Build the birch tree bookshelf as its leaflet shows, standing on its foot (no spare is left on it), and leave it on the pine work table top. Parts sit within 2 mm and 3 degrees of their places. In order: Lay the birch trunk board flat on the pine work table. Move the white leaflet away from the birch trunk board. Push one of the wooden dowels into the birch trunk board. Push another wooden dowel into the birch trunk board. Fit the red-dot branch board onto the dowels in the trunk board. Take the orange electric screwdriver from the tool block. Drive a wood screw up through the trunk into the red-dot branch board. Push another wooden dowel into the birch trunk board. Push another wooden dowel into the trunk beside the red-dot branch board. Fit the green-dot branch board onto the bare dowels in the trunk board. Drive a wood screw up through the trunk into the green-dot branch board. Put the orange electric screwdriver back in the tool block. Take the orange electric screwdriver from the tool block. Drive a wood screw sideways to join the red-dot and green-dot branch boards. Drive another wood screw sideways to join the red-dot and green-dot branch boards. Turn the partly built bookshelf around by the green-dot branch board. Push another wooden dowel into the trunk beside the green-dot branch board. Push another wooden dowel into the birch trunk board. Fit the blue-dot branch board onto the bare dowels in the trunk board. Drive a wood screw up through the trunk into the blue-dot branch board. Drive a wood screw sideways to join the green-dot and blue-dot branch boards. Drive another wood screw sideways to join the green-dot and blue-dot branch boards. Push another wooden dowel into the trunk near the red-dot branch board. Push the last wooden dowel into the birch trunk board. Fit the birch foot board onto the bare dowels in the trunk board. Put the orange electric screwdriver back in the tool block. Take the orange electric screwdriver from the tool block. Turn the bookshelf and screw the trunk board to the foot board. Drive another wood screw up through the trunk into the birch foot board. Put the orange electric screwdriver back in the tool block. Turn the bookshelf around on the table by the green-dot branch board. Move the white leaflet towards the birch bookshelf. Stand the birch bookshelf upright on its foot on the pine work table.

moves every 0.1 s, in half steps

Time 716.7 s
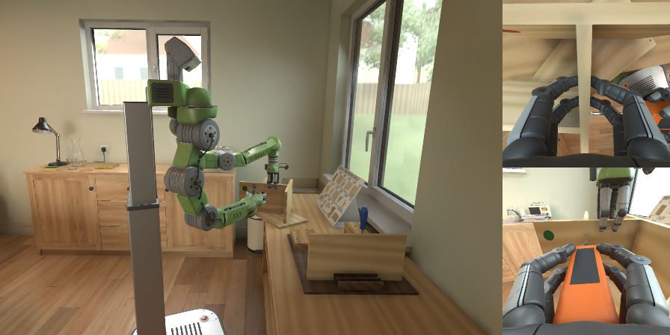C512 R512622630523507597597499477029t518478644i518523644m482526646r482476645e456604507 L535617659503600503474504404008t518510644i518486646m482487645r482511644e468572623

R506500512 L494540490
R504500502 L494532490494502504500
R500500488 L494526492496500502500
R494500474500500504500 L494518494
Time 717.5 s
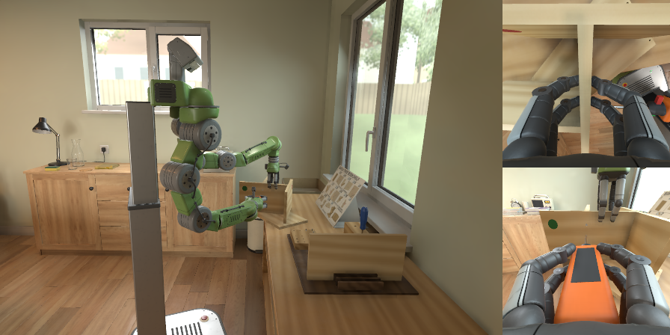C512 R511626618519513597598495482029t519478644i518523644m482526646r482475645e450603500 L535617659503600503474503403008t518511644i518487646m482488645r482511645e467572623

R494532444476486480500 L496490498
R496528446474484480500 L496500498t500475485i500541473m500539475r500462475
R500522448474484478500 Lt500491496i500516494m500515494r500485494
R504512452474484478500 L496498496t500501500i500500501m500499500r500499500
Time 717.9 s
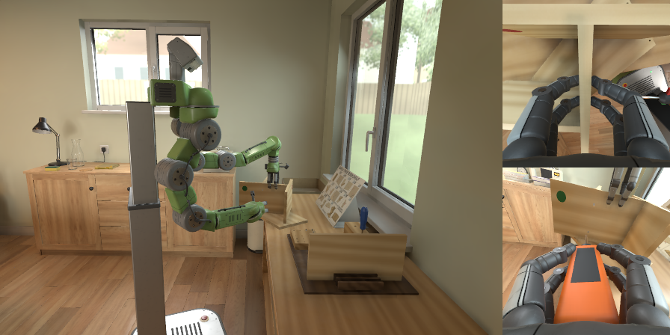C512 R511631607512528595597477495029t519478644i518523644m482526646r482475645e446600498 L535617659503600503475504403010t518512645i518486647m482487646r482512645e466572623

R510502458472484478500 Li500499500m500499500r500501500
R516492462472484478500 Lt500501499i500499499m500499499r500501499
R524478464472484478500 Lt500502499i500499498m500499499r500501499
R530468466472484478500 L498500498t500506500i500494499m500495499r500506500
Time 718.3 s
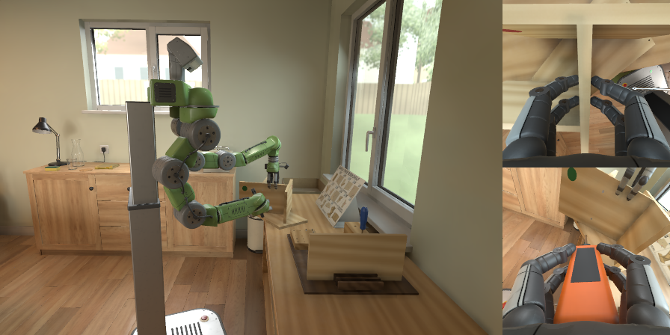C512 R514630599507543590593465509029t519478644i518523644m482526646r482475645e445598499 L535617659503600503474503403014t518513644i518484647m482484646r482514645e466572623

R540456468472484478500 L498486498t500509502i500492500m500493501r500509501
R550446468472484478500 L496470498t500507502
R560438468470484478500 L496458498i500497500
R566434470472484478500 L496454498t500502501r500502501
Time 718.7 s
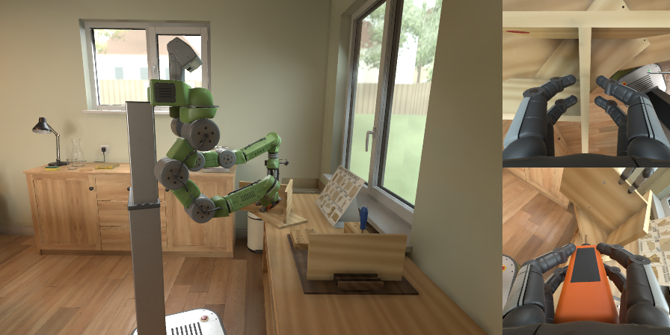C512 R526619592505561579583453530029t519478644i518523644m482526646r482475645e453595505 L535610659503600503474503403029t518522646i518477646m482478646r482522646e467569623

R574432470472484478500 L498462498
R580434468474486480500 L498474498
R584436466474486480500 L498488498500500500500
R586438464476486480500
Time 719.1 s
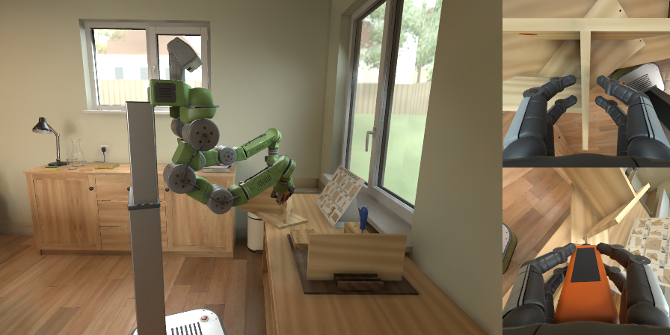C512 R543607585507573568572449548029t519478644i518523644m482526646r482475645e470589513 L535606659503600503474503403030t518523647i518477646m482478647r482523647e467565623

R588442460476486480500 L496500498
R588448456476488482500
R588454454478488482500
R588458450478488482500i500452470
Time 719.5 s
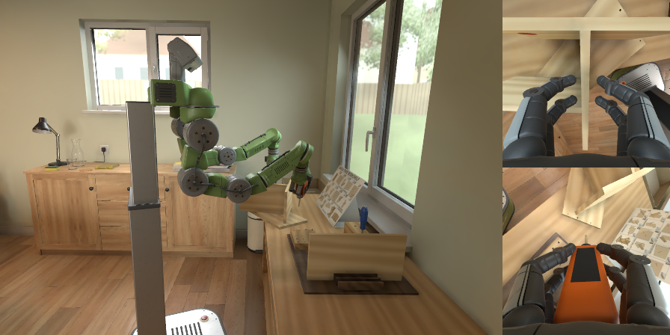C512 R562597576511582556560449562029t519478644i518523644m482526646r482475645e487579517 L535606659503600503474503403030t518523647i518477646m482478647r482523647e467565623

R588462446478488482500
R586464442478488482500
R584468438478488480500
R580472434478488480500
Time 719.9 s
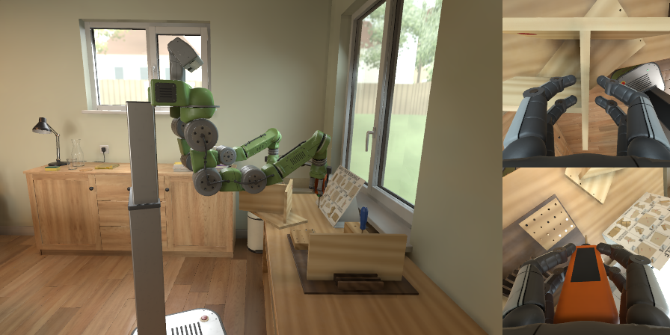C512 R581591563517588544547454575029t519478644i518523644m482526646r482475645e501570518 L535606659503600503474503403030t518523647i518477646m482478647r482523647e467565623

R574474428476488480500
R570476424476488478500
R562476418474486478500
R552476412474486478500
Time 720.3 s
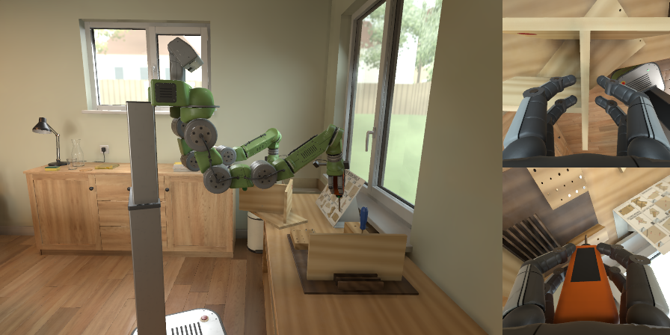C512 R596586546526592530532462587029t519478644i518523644m482526646r482475645e511565516 L535606659503600503474503403030t518523647i518477646m482478647r482523647e467565623

R538474408474486478500
R526476406474486476500
R510474402472484476500
R496472402472484478500
